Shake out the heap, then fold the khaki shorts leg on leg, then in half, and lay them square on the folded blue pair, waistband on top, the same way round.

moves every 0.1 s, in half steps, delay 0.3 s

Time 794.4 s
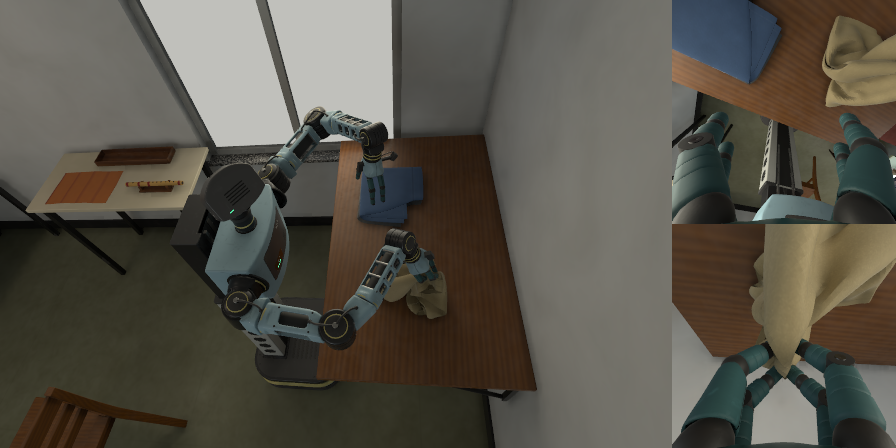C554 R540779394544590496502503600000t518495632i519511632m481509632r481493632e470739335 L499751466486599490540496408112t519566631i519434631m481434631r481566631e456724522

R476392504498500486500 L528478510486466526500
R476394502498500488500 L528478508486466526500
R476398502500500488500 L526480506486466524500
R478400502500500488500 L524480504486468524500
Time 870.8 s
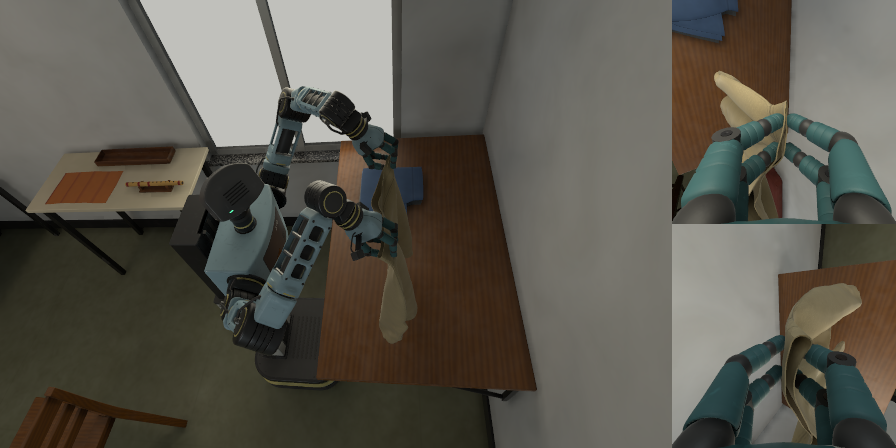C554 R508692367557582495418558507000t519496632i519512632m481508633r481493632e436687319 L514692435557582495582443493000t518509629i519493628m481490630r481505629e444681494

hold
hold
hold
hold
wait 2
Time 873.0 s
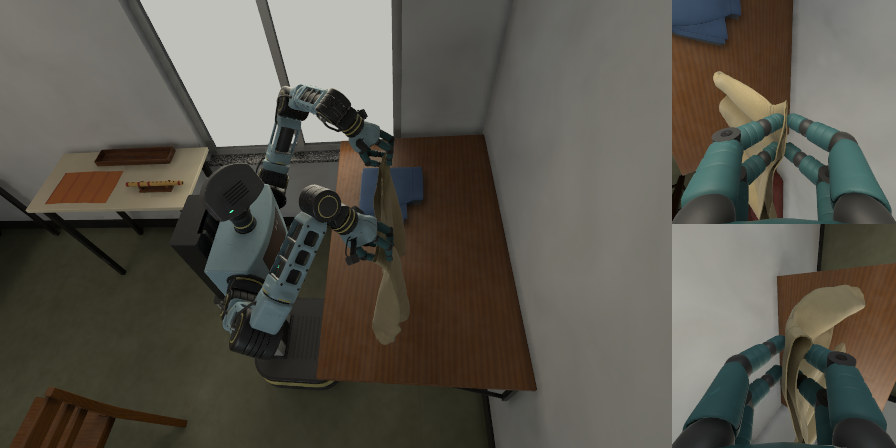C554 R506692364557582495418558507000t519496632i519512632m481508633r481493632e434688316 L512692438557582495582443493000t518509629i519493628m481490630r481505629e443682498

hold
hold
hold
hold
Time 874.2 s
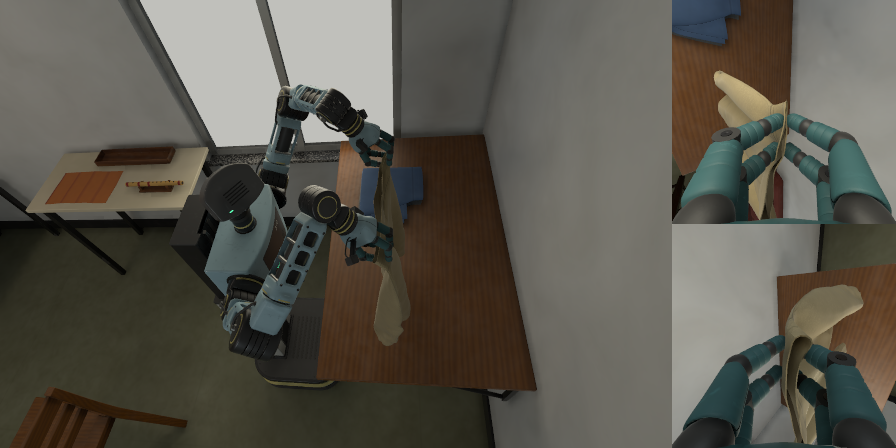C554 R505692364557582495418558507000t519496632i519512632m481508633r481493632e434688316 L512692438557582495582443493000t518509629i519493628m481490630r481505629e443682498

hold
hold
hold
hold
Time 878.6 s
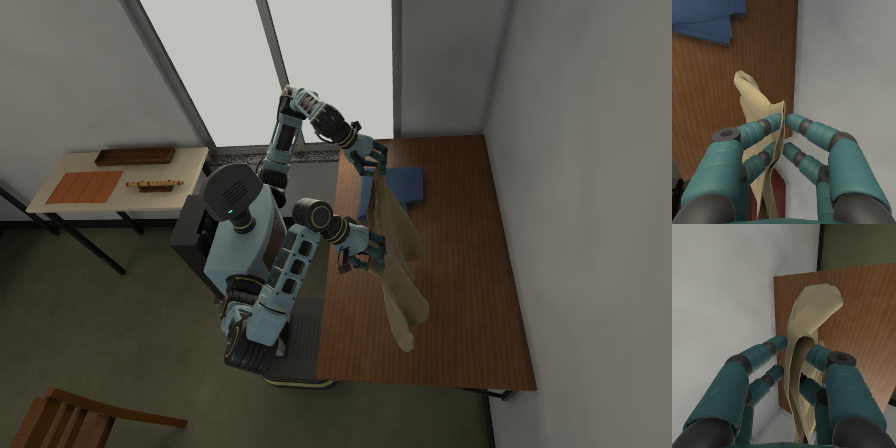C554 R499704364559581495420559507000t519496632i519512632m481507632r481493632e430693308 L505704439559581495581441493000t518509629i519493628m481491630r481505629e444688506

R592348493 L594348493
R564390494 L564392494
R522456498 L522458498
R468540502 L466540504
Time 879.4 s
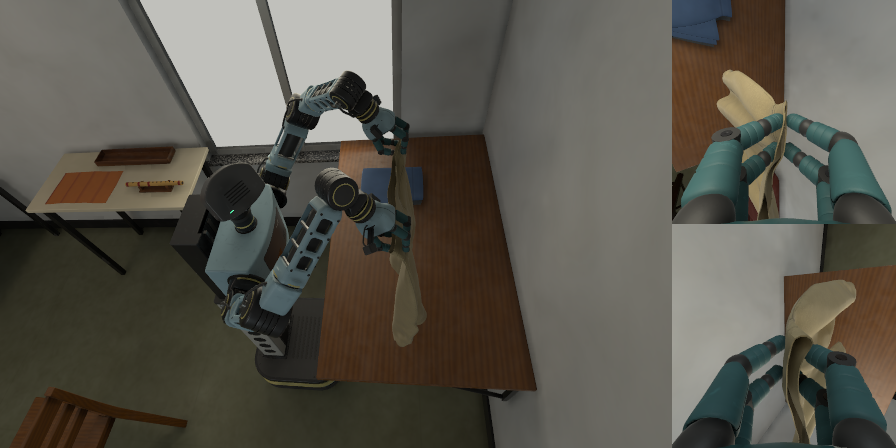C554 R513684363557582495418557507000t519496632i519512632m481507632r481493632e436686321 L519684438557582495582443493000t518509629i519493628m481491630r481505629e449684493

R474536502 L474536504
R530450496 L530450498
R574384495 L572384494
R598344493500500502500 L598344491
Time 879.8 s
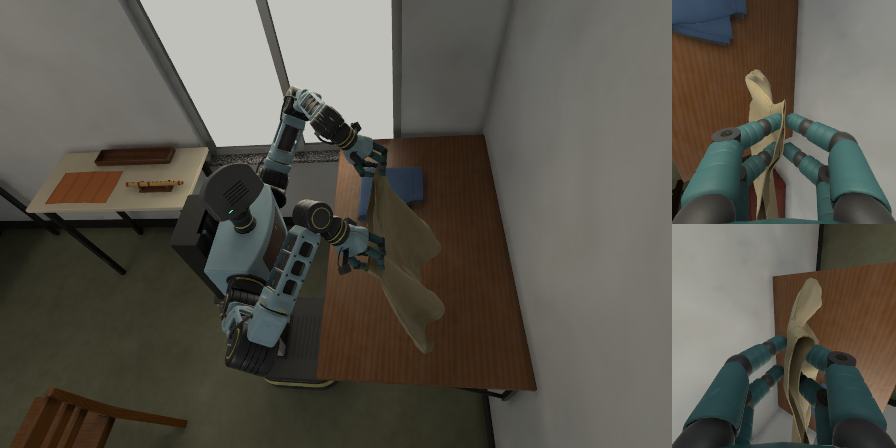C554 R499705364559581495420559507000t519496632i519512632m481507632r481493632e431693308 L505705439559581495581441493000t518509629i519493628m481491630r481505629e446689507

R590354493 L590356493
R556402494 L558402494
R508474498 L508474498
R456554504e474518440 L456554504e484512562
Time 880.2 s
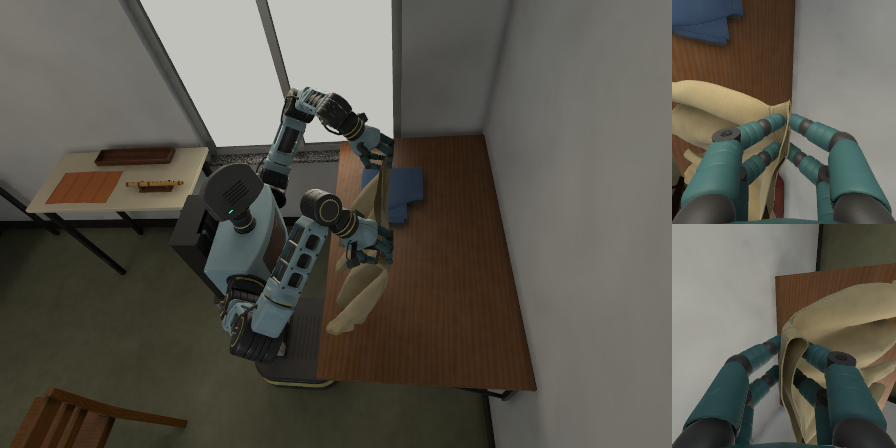C554 R510688363556583496418556507000t519496632i519512632m481507632r481493632e438686323 L516688438556583495582444493000t518509629i519493628m481491630r481505629e450683491

R416616507e457538394 L416618507e471528612
R394654509e449552382 L394654511
R402642509 L402642509
R434596506 L434596508
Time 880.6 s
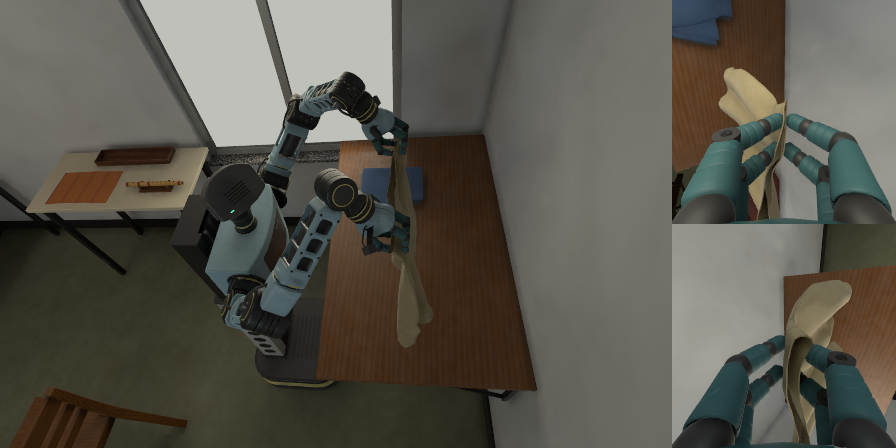C554 R512685363557582495418557507000t519496632i519512632m481507632r481493632e436687320 L518685438557582495582443493000t518509629i519493628m481491630r481505629e449684494

R482528502 L482526502
R532460496 L532460498
R556428494 L556428494
R554430494 L554430496
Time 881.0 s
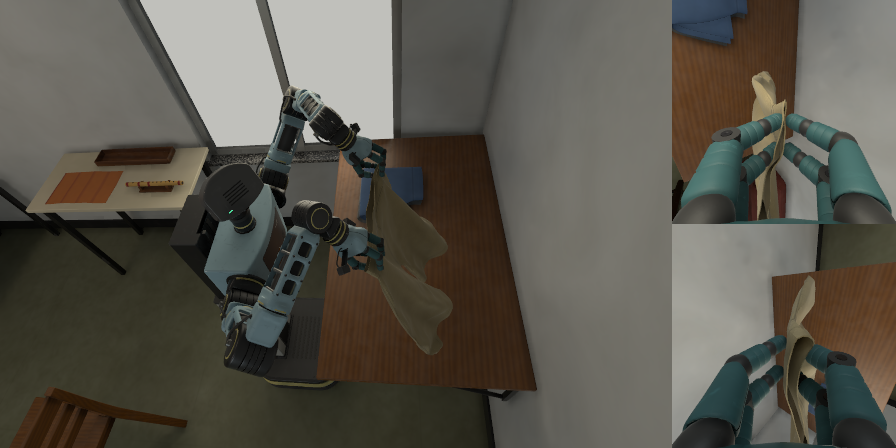C554 R498705364559581495419559507000t519496632i519512632m481507632r481493632e431693308 L505705439558581495581441493000t518509629i519493628m481491630r481505629e445689507

R536452496 L536452498
L516474498
hold
R498494502 L498494500
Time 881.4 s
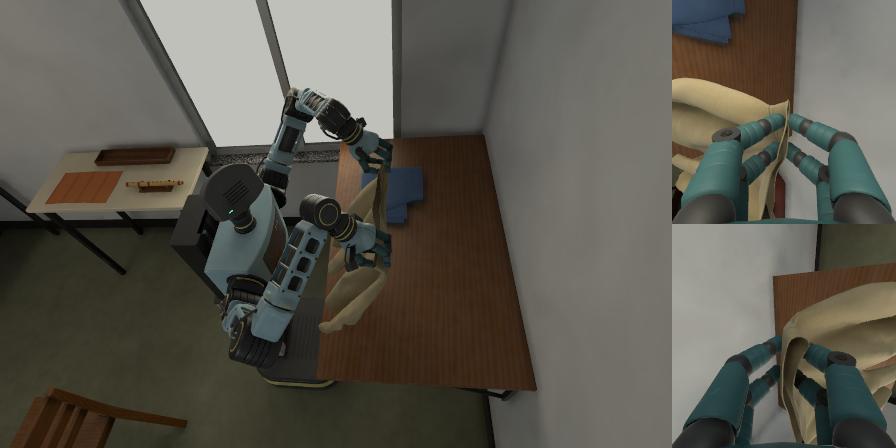C554 R506696364556582495418557507000t519496632i519512632m481507632r481493632e435689315 L513696438556582495582443493000t518509629i519493628m481491630r481505629e448686499

hold
hold
hold
R496498500
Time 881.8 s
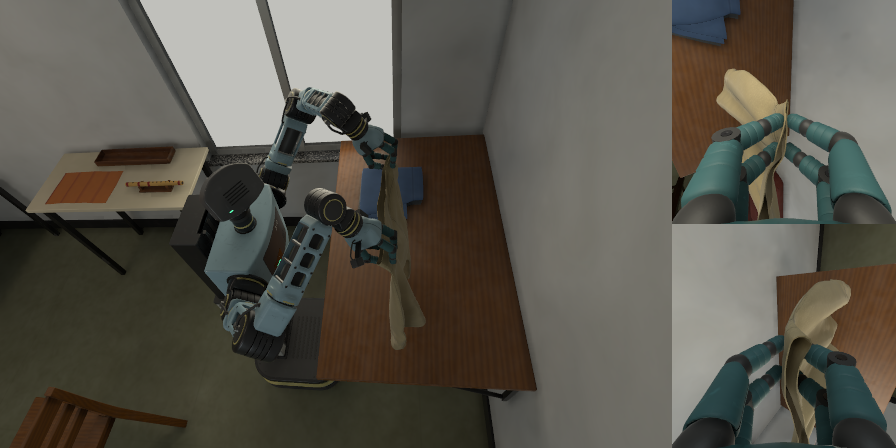C554 R508694363557582495418557507000t519496632i519512632m481507632r481493632e435689316 L514694438557582495582443493000t518509629i519493628m481491630r481505629e449686498

hold
hold
hold
hold
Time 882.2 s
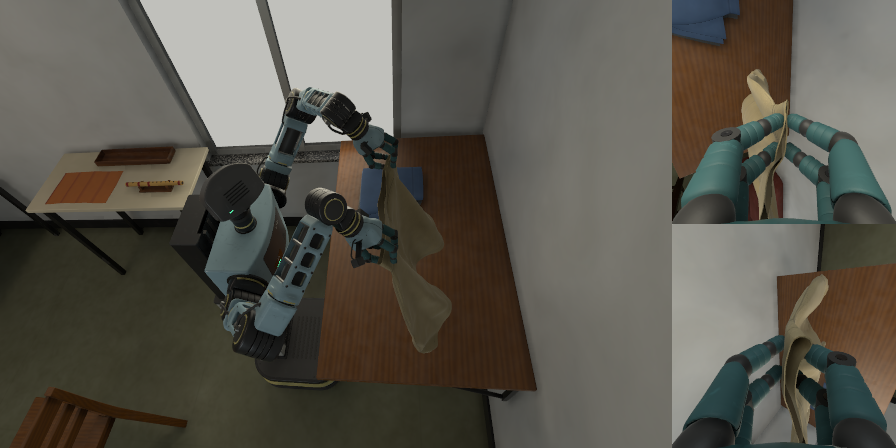C554 R508694364557582495418557507000t519496632i519512632m481507632r481493632e435689316 L514694438557582495582443493000t518509629i519493628m481491630r481505629e449686498

hold
hold
hold
hold
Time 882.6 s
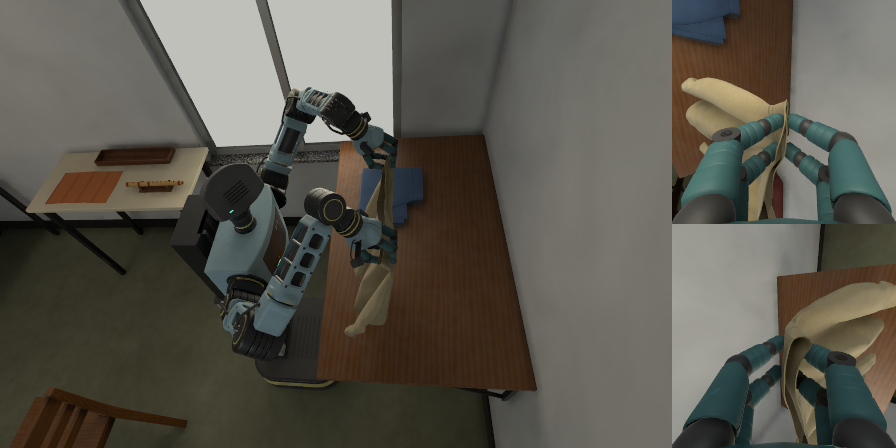C554 R508694364557582495418557507000t519496632i519512632m481507632r481493632e435689316 L514694438557582495582443493000t518509629i519493628m481491630r481505629e449686498

hold
hold
hold
hold
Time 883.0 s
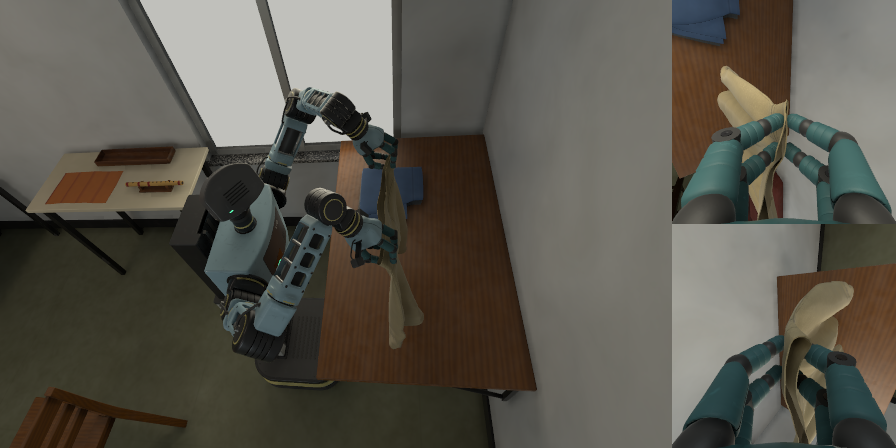C554 R508694364557582495418557507000t519496632i519512632m481507632r481493632e435689316 L514694438557582495582443493000t518509629i519493628m481491630r481505629e449686498

hold
hold
hold
hold
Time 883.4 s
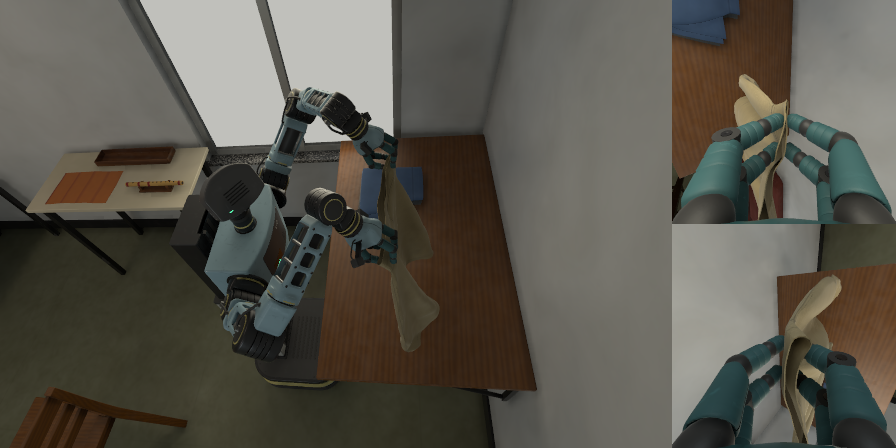C554 R508694364557582495418557507000t519496632i519512632m481507632r481493632e435689316 L514694438557582495582443493000t518509629i519493628m481491630r481505629e449686498

hold
hold
hold
hold
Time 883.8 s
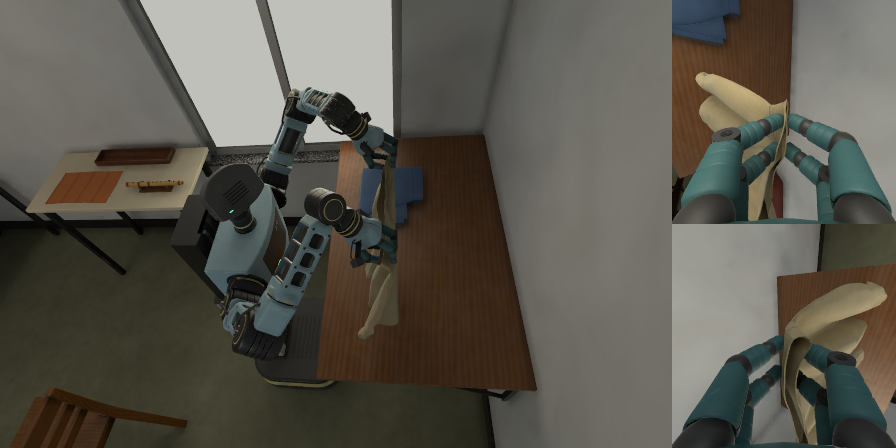C554 R508694364557582495418557507000t519496632i519512632m481507632r481493632e435689316 L514694438557582495582443493000t518509629i519493628m481491630r481505629e449686498

hold
hold
hold
hold
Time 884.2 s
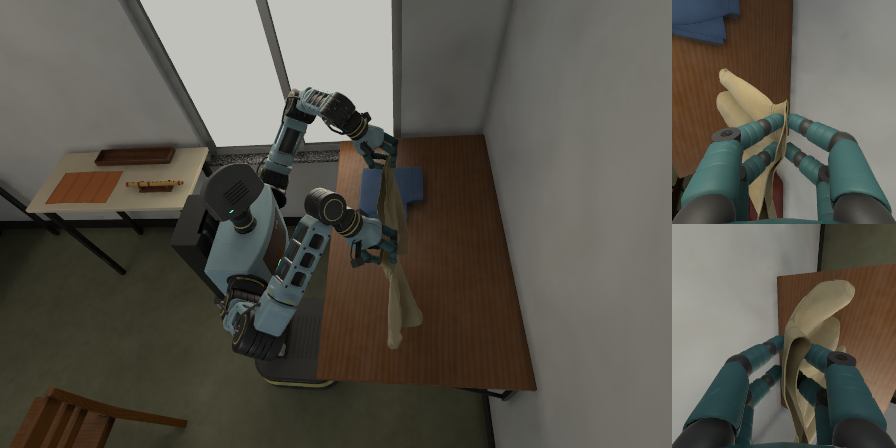C554 R508694364557582495418557507000t519496632i519512632m481507632r481493632e435689316 L514694438557582495582443493000t518509629i519493628m481491630r481505629e449686498

hold
hold
hold
hold
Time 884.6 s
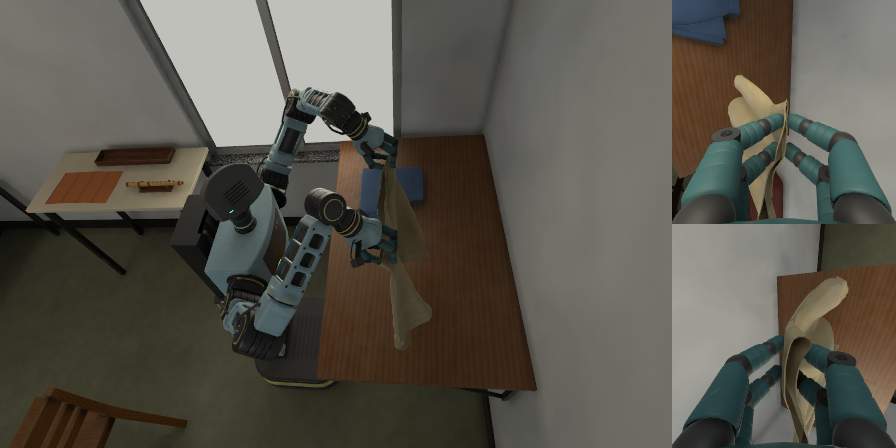C554 R508694364557582495418557507000t519496632i519512632m481507632r481493632e435689316 L514694438557582495582443493000t518509629i519493628m481491630r481505629e449686498

hold
hold
hold
hold
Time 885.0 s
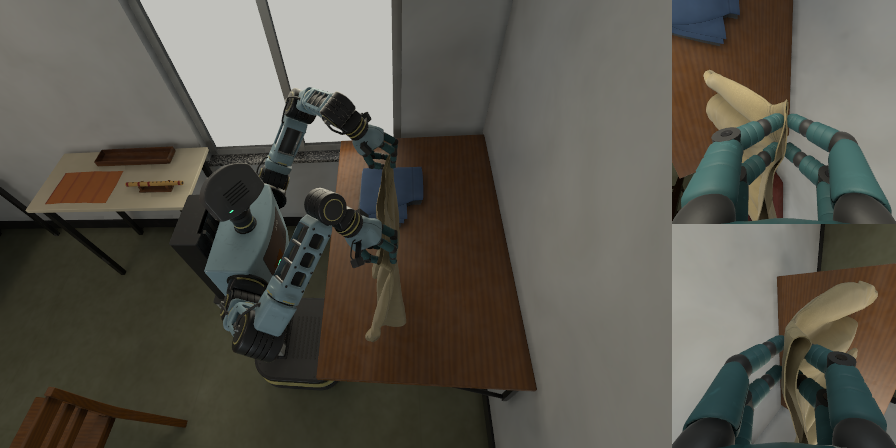C554 R508694364557582495418557507000t519496632i519512632m481507632r481493632e435689316 L514694438557582495582443493000t518509629i519493628m481491630r481505629e449686498

hold
hold
hold
hold
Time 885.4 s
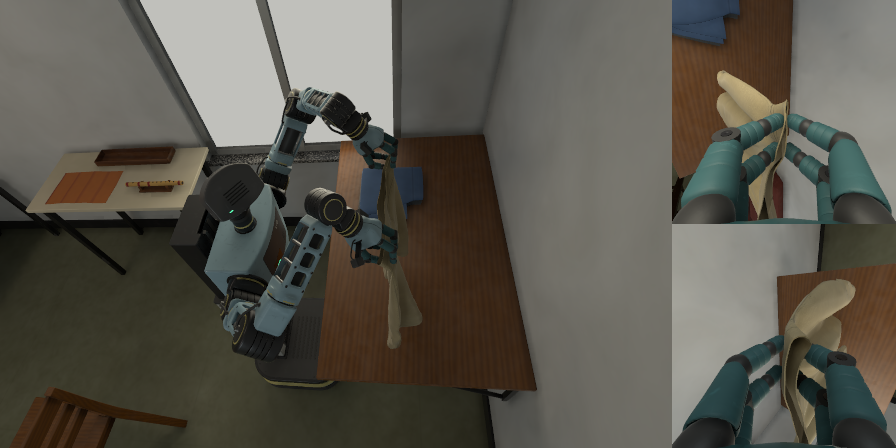C554 R508694364557582495418557507000t519496632i519512632m481507632r481493632e435689316 L514694438557582495582443493000t518509629i519493628m481491630r481505629e449686498

hold
hold
hold
hold
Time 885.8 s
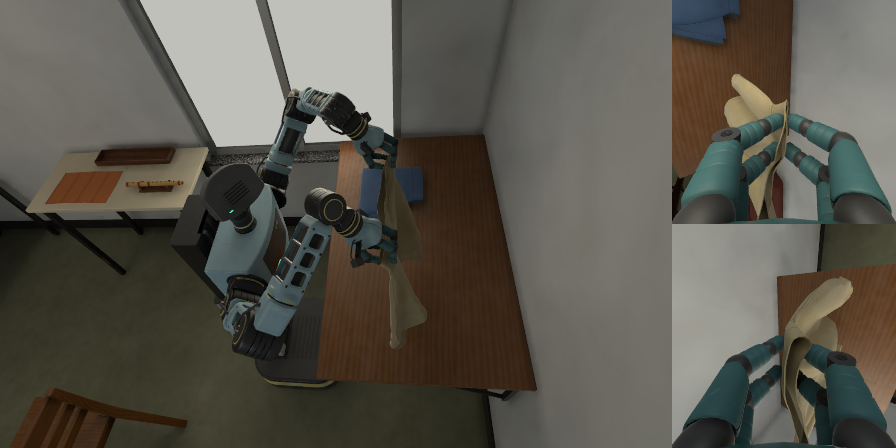C554 R508694364557582495418557507000t519496632i519512632m481507632r481493632e435689316 L514694438557582495582443493000t518509629i519493628m481491630r481505629e449686498

hold
hold
hold
hold
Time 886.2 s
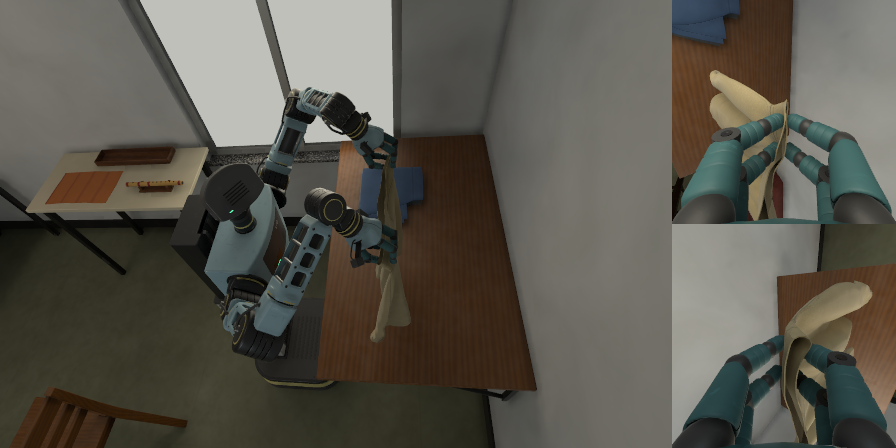C554 R508694364557582495418557507000t519496632i519512632m481507632r481493632e435689316 L514694438557582495582443493000t518509629i519493628m481491630r481505629e449686498

hold
hold
hold
hold
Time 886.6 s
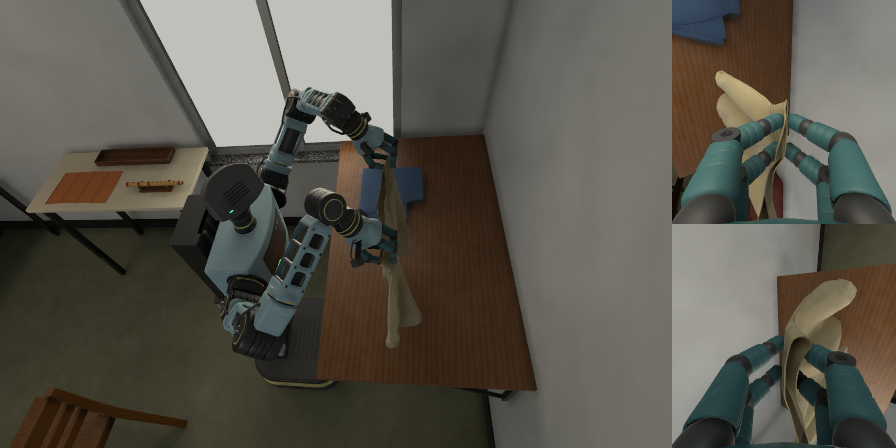C554 R508694364557582495418557507000t519496632i519512632m481507632r481493632e435689316 L514694438557582495582443493000t518509629i519493628m481491630r481505629e449686498

hold
hold
hold
hold
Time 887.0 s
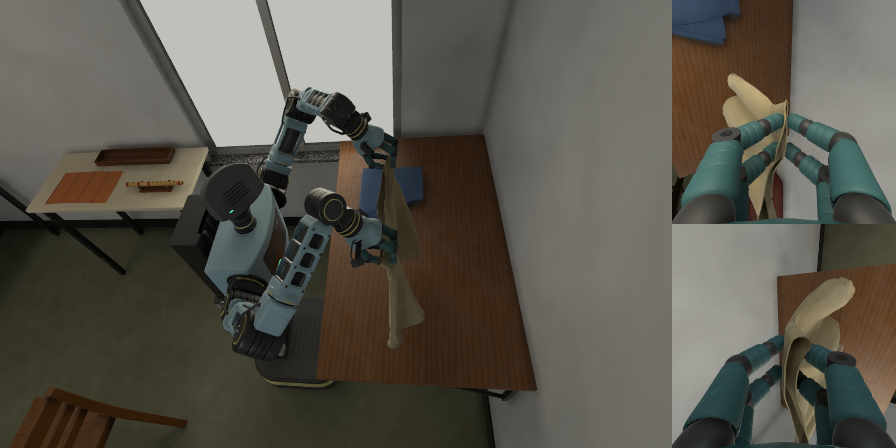C554 R508694364557582495418557507000t519496632i519512632m481507632r481493632e435689316 L514694438557582495582443493000t518509629i519493628m481491630r481505629e449686498

hold
hold
hold
hold
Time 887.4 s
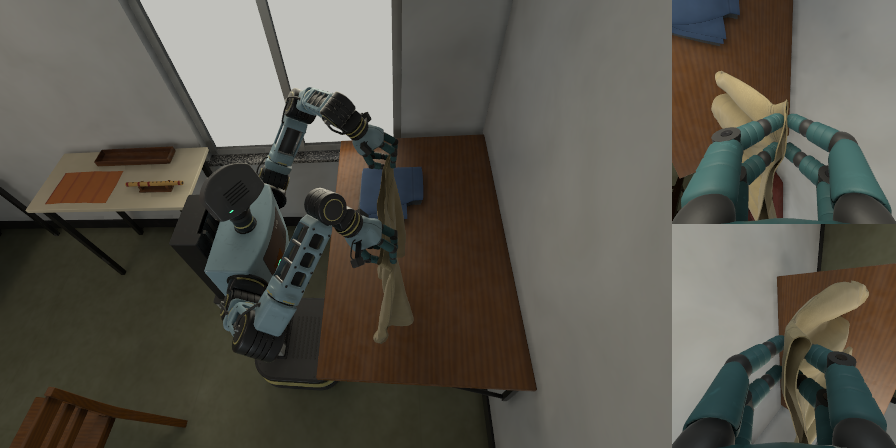C554 R508694364557582495418557507000t519496632i519512632m481507632r481493632e435689316 L514694438557582495582443493000t518509629i519493628m481491630r481505629e449686498

hold
hold
hold
hold
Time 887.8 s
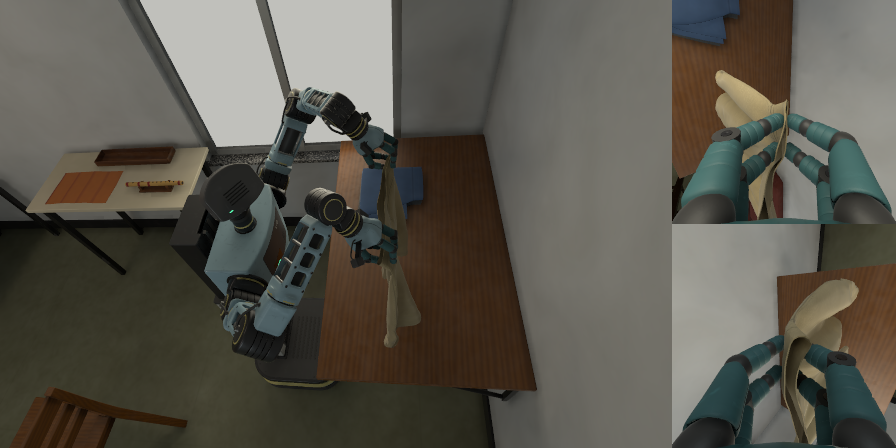C554 R508694364557582495418557507000t519496632i519512632m481507632r481493632e435689316 L514694438557582495582443493000t518509629i519493628m481491630r481505629e449686498

hold
hold
hold
hold
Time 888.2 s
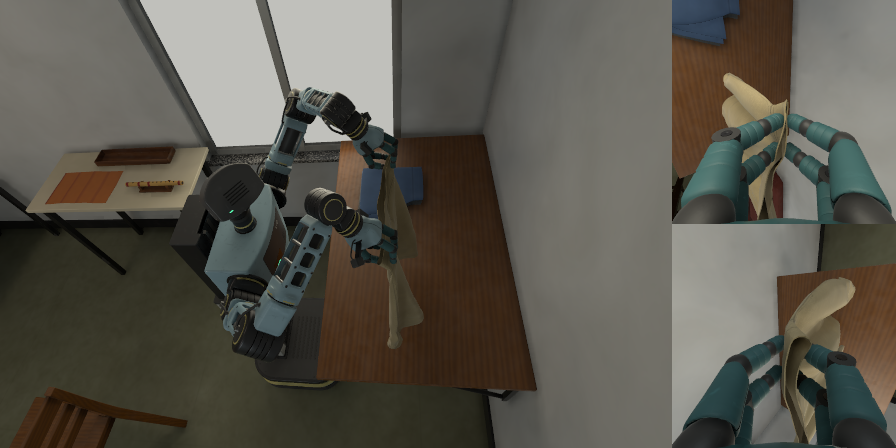C554 R508694364557582495418557507000t519496632i519512632m481507632r481493632e435689316 L514694438557582495582443493000t518509629i519493628m481491630r481505629e449686498

hold
hold
hold
hold
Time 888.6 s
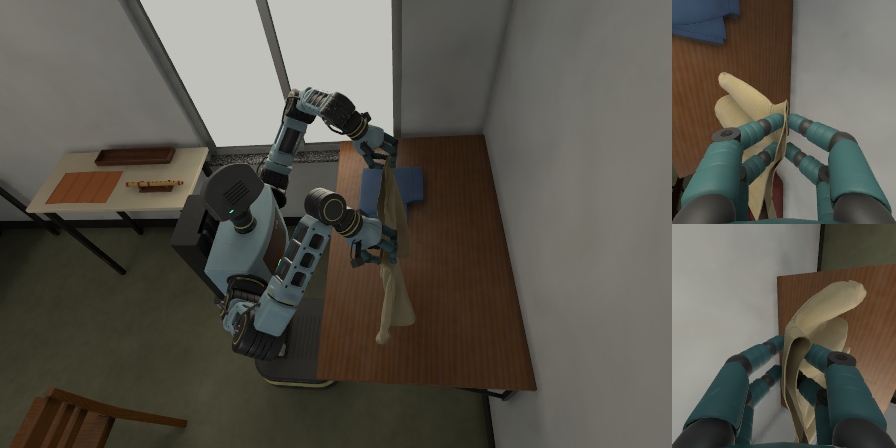C554 R508694364557582495418557507000t519496632i519512632m481507632r481493632e435689316 L514694438557582495582443493000t518509629i519493628m481491630r481505629e449686498

hold
hold
hold
hold
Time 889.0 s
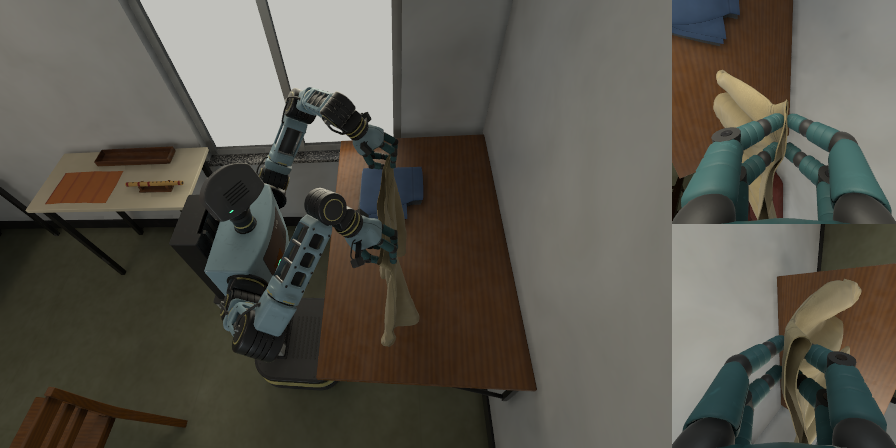C554 R508694364557582495418557507000t519496632i519512632m481507632r481493632e435689316 L514694438557582495582443493000t518509629i519493628m481491630r481505629e449686498

hold
hold
hold
hold
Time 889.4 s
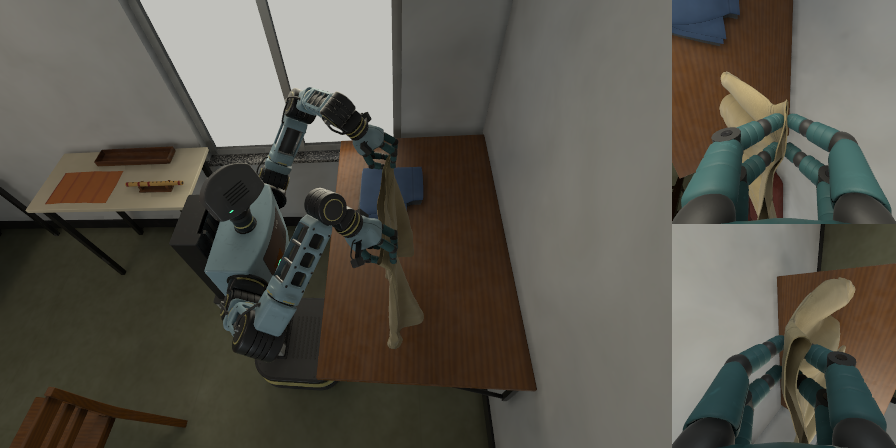C554 R508694364557582495418557507000t519496632i519512632m481507632r481493632e435689316 L514694438557582495582443493000t518509629i519493628m481491630r481505629e449686498

hold
hold
hold
hold
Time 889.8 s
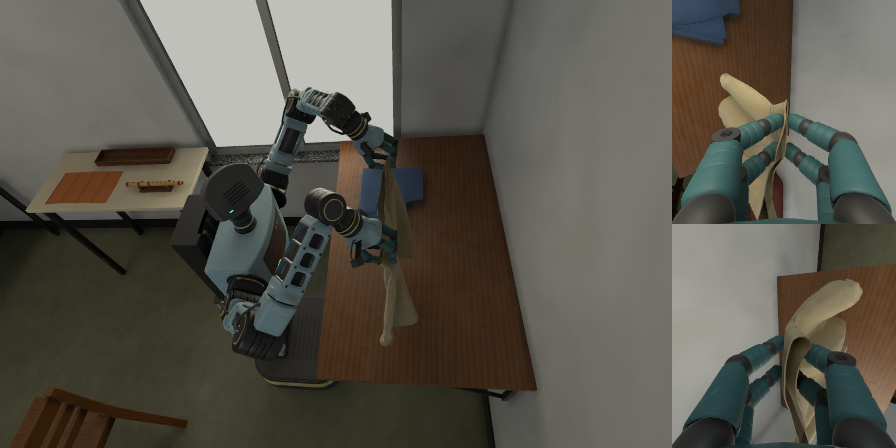C554 R508694364557582495418557507000t519496632i519512632m481507632r481493632e435689316 L514694438557582495582443493000t518509629i519493628m481491630r481505629e449686498

hold
hold
hold
hold
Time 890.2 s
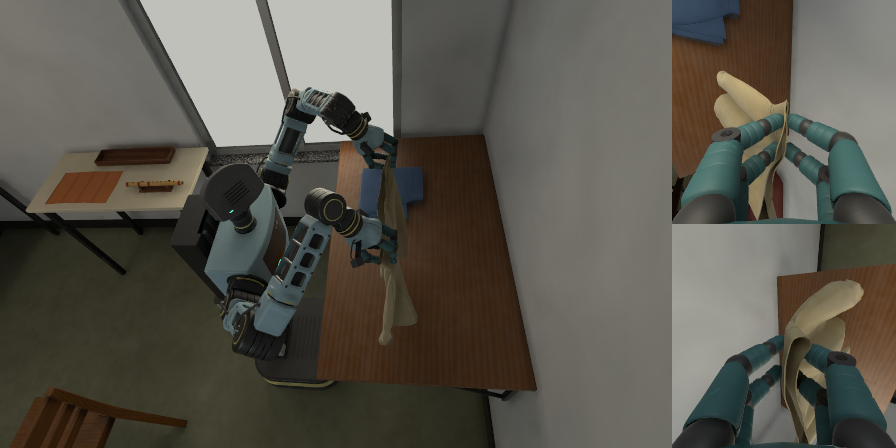C554 R508694364557582495418557507000t519496632i519512632m481507632r481493632e435689316 L514694438557582495582443493000t518509629i519493628m481491630r481505629e449686498

hold
hold
hold
hold
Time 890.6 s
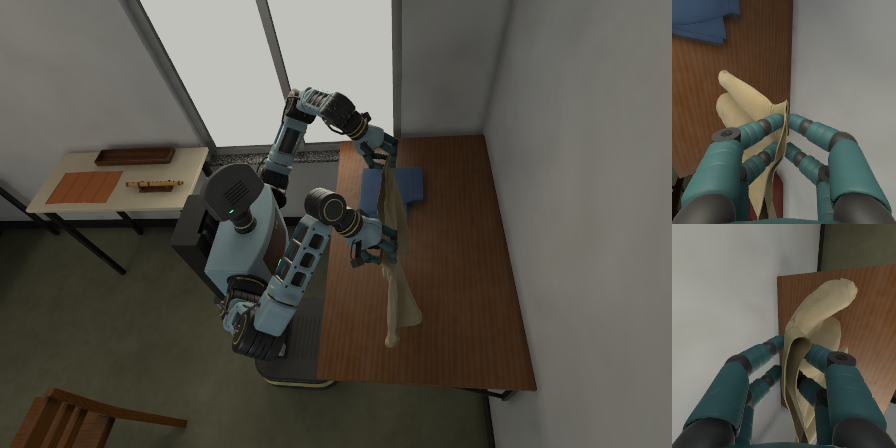C554 R508694364557582495418557507000t519496632i519512632m481507632r481493632e435689316 L514694438557582495582443493000t518509629i519493628m481491630r481505629e449686498

hold
hold
hold
hold
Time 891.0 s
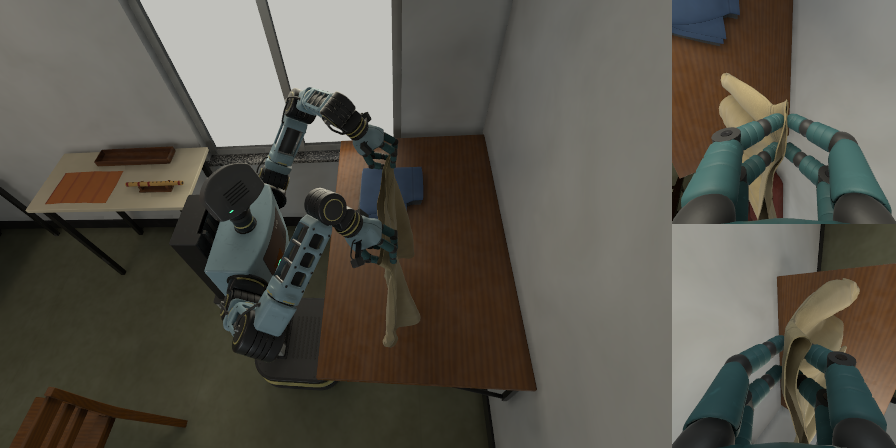C554 R508694364557582495418557507000t519496632i519512632m481507632r481493632e435689316 L514694438557582495582443493000t518509629i519493628m481491630r481505629e449686498

hold
hold
hold
hold
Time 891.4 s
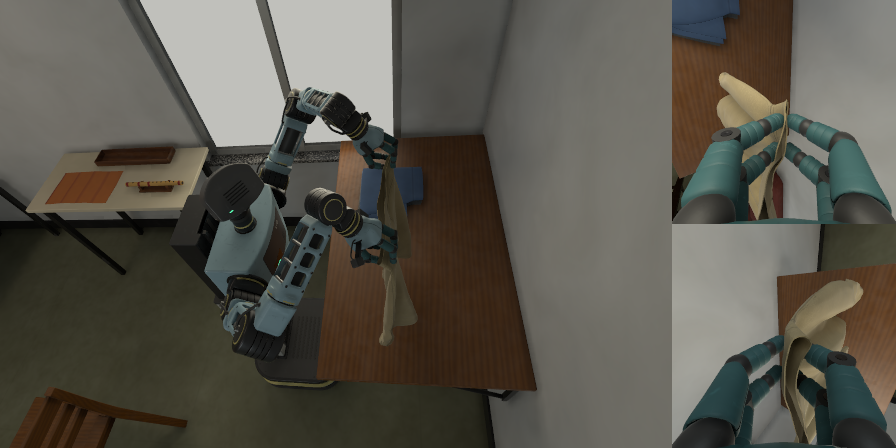C554 R508694364557582495418557507000t519496632i519512632m481507632r481493632e435689316 L514694438557582495582443493000t518509629i519493628m481491630r481505629e449686498

hold
hold
hold
hold
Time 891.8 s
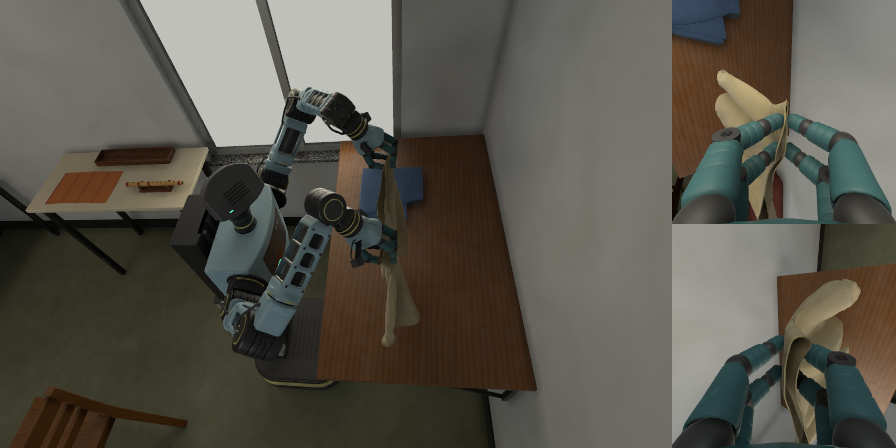C554 R508694364557582495418557507000t519496632i519512632m481507632r481493632e435689316 L514694438557582495582443493000t518509629i519493628m481491630r481505629e449686498

hold
hold
hold
hold
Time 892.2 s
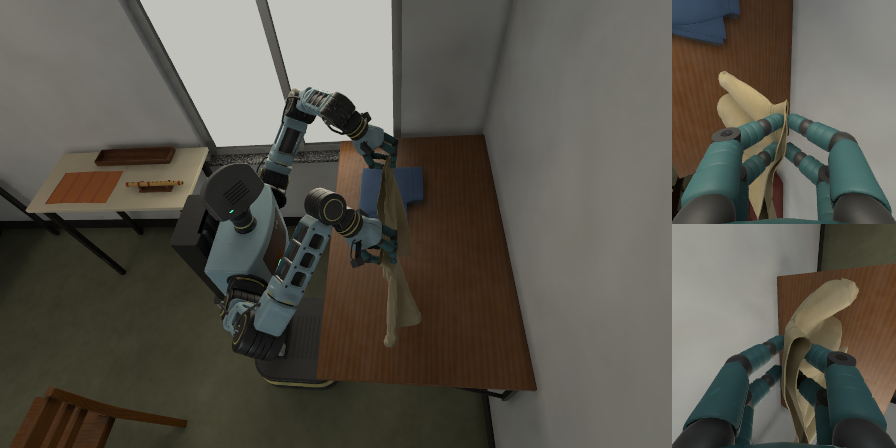C554 R508694364557582495418557507000t519496632i519512632m481507632r481493632e435689316 L514694438557582495582443493000t518509629i519493628m481491630r481505629e449686498

hold
hold
hold
hold
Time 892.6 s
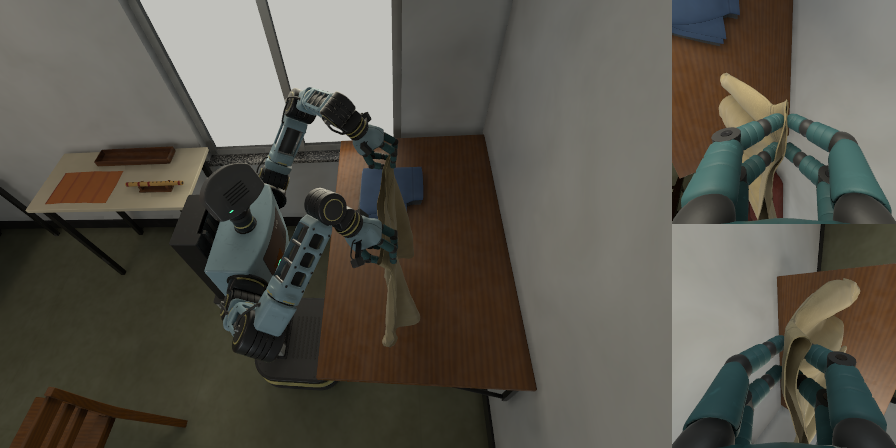C554 R508694364557582495418557507000t519496632i519512632m481507632r481493632e435689316 L514694438557582495582443493000t518509629i519493628m481491630r481505629e449686498

hold
hold
hold
hold
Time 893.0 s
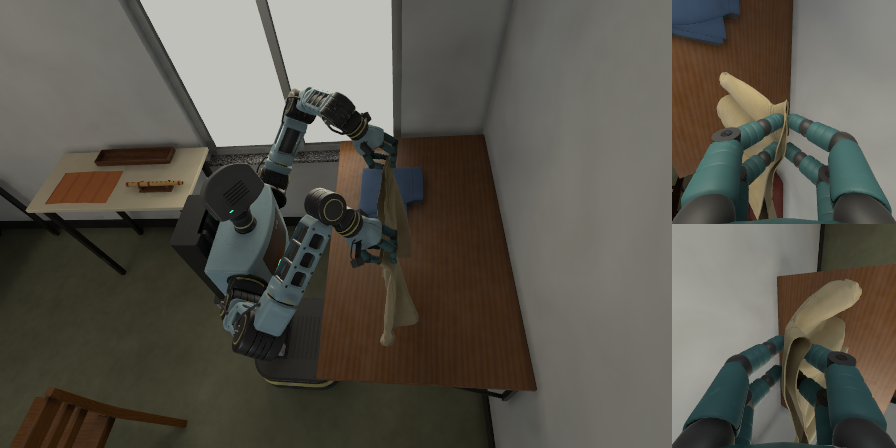C554 R508694364557582495418557507000t519496632i519512632m481507632r481493632e435689316 L514694438557582495582443493000t518509629i519493628m481491630r481505629e449686498

hold
hold
hold
hold
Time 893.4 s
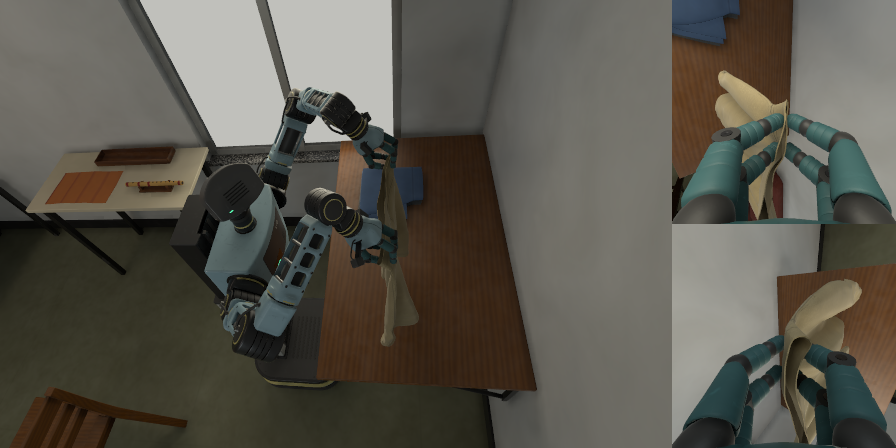C554 R508694364557582495418557507000t519496632i519512632m481507632r481493632e435689316 L514694438557582495582443493000t518509629i519493628m481491630r481505629e449686498

hold
hold
hold
hold
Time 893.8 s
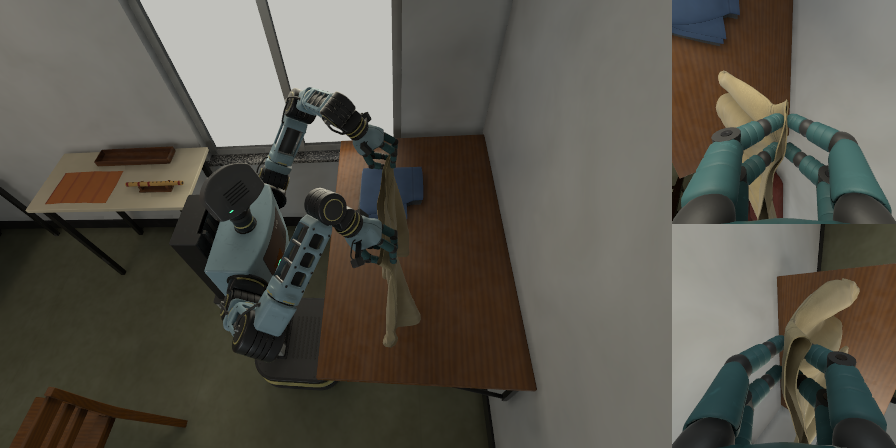C554 R508694364557582495418557507000t519496632i519512632m481507632r481493632e435689316 L514694438557582495582443493000t518509629i519493628m481491630r481505629e449686498

hold
hold
hold
hold
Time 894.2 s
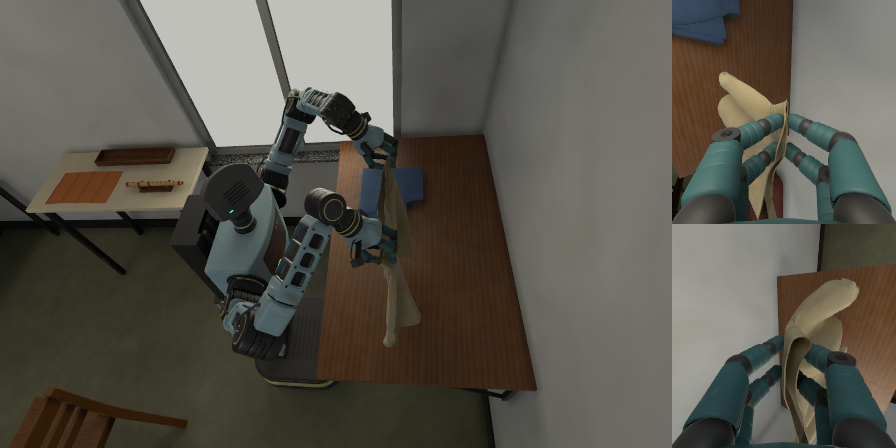C554 R508694364557582495418557507000t519496632i519512632m481507632r481493632e435689316 L514694438557582495582443493000t518509629i519493628m481491630r481505629e449686498

hold
hold
hold
hold
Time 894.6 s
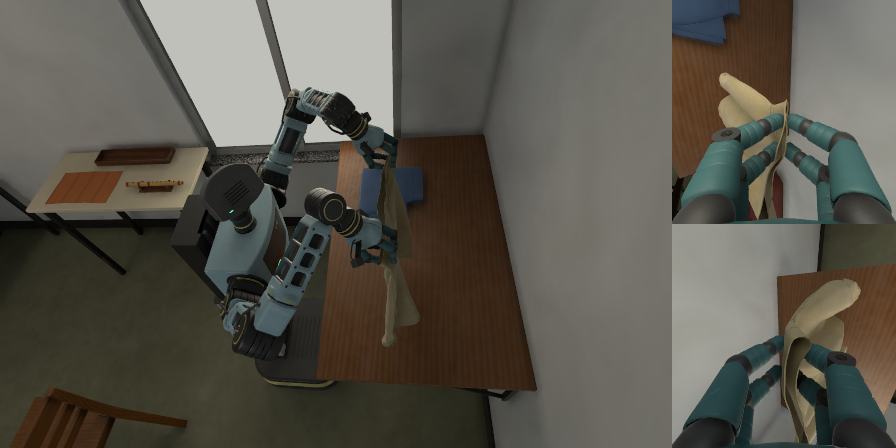C554 R508694364557582495418557507000t519496632i519512632m481507632r481493632e435689316 L514694438557582495582443493000t518509629i519493628m481491630r481505629e449686498

hold
hold
hold
hold
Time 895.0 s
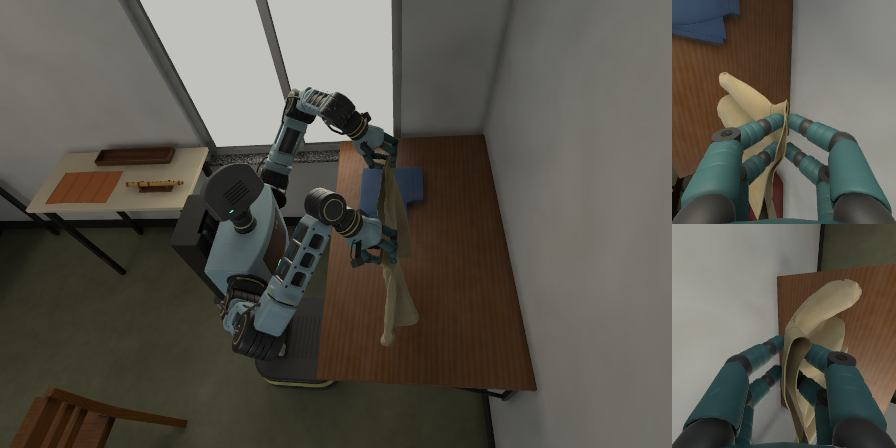C554 R508694364557582495418557507000t519496632i519512632m481507632r481493632e435689316 L514694438557582495582443493000t518509629i519493628m481491630r481505629e449686498

hold
hold
hold
hold
